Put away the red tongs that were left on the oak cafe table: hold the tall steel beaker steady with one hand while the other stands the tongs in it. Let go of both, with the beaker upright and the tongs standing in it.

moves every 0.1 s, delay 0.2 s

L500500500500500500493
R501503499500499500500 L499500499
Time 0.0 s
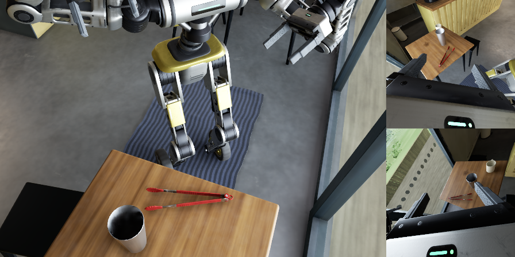C553 R457601395532553421406526479110e387620447 L558636413426549454466531589110e617669472

R502507498500498501497 L498500497500500501495
R503512496500496502500 L495501493501500502500
R504516494500494502500 L494502491501501503500
R505519493501493502500 L493501490501501503500
R507521492501493503500e526539435 L492501489501501503495
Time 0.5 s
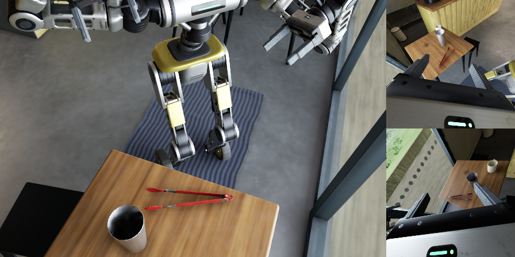C553 R458605394534553423406524475107e387623443 L556636411425548455465529589098e617670471

R508525491500492504500e535545438 L491502487501501504500
R508530489500491504500e530545460 L490502485502500505500
R508534489501490504497e520545482 L488502484502501505494
R510540488501487505500e516549496 L486502481502501506500
R512547485501484506500e512552508 L484503476502501507495
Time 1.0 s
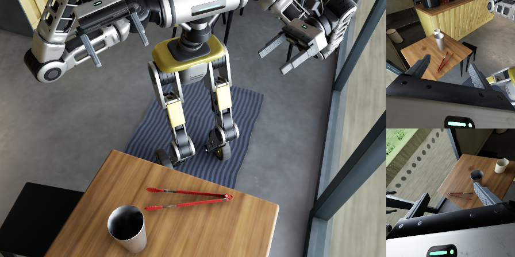C553 R462618388543556429410519460107e400645415 L551637404421544458465524590087e613671467

R513550483501483507500e505548520 L482504475503502508500
R513550483500483507497e498537528 L482503475503502508495
R512550484500483507500e495528530 L483502475502501507500
R512550484501483506500e499524524 L483503475502501507495
R513550484501483506500 L482503475503501508500
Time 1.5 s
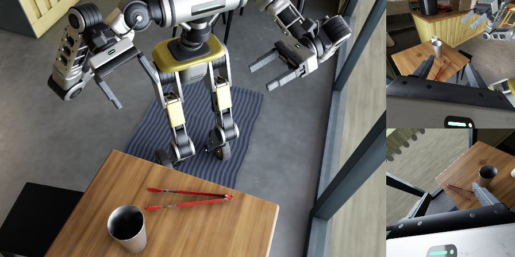C553 R469644380556563446425510435101e404670421 L542639391414534462465515593077e604673459

R513550484500483506497 L482503475503501508500
R512550484500483507500 L483503475503501508500
R512550484501483507500 L484503476502501507500
R512550484501483506500 L486502479502501506500
R512550483500483506497 L489501484502501505497
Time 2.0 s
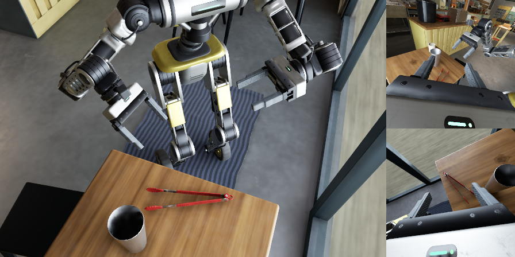C553 R476672371562571466449503414098e406681430 L532640377409523466467504594072e594673451

R511550483500483507500e512505490 L493501489501500504500
R511549484500484507500e516506486 L496501494
R511549484501484506500e518506484
R510547484501484506500 L500500499
R509540486500486505500
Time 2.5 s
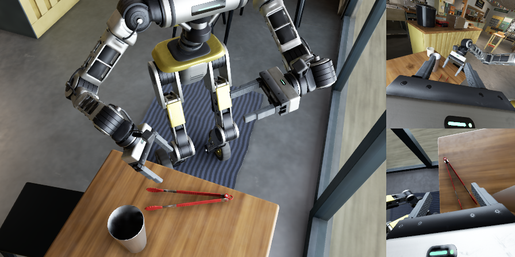C553 R482700362560579487479500402095e411684426 L528641371407518468467500595069e588672447

R507531489500489504500 L500500500
R504521493500493503500
R502512496499496502500
R501505498
hold
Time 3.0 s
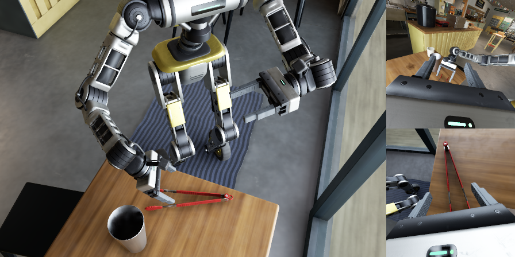C553 R486717357556583500499500400095e420686419 L528641370407518468467500594069e588672447

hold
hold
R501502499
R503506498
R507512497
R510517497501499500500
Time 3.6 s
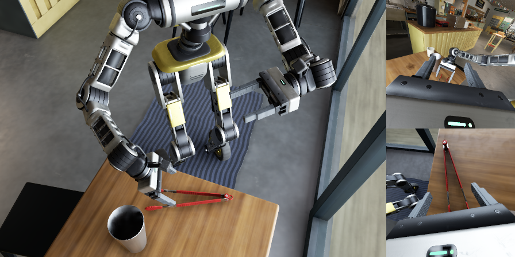C553 R486719356555583500500499400095e421686418 L528641370407518468467500594069e588672447

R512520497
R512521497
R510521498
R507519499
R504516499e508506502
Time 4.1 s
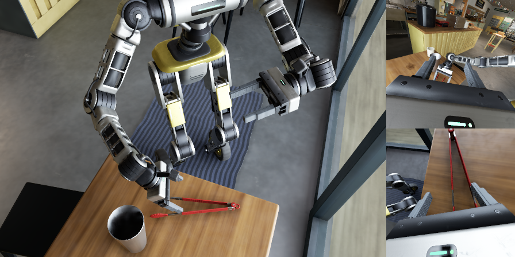C553 R492729355555583501502501400095e427688417 L528641370407518468467500594069e588672447

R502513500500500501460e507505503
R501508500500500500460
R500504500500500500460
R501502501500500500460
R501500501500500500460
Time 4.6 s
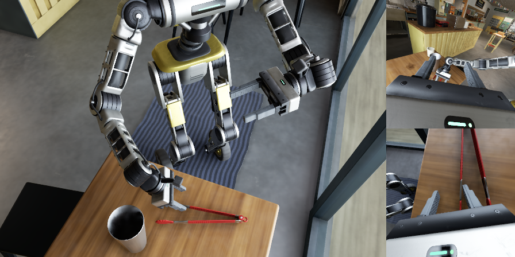C553 R494736354555583501502500400056e430691418 L528641370407518468467500594069e588672447

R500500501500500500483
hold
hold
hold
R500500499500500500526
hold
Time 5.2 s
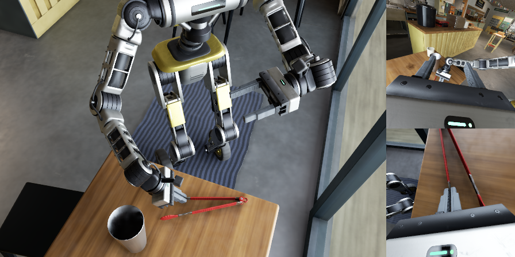C553 R494736355555583501501500400004e430691418 L528641370407518468467500594069e588672447

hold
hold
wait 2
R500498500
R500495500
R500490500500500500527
